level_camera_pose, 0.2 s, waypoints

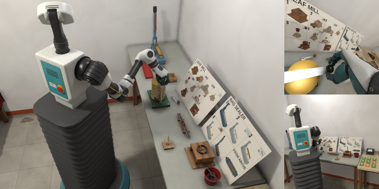R 134 993 1306, 1 100 0, 91 -1 -42, 29, tips 14 24 124, 24 68 125, 7 68 125, -9 40 61, -21 40 55. Base. Camera 1215, 0 65 76, 100 0 0
R534748576501600500591499458029t500500500i500500500m500500500r500500500l500500500 B500500500

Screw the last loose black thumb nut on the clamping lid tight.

R533748576500600499591500458038t501497500i499505500m500505500r499500504l500500502
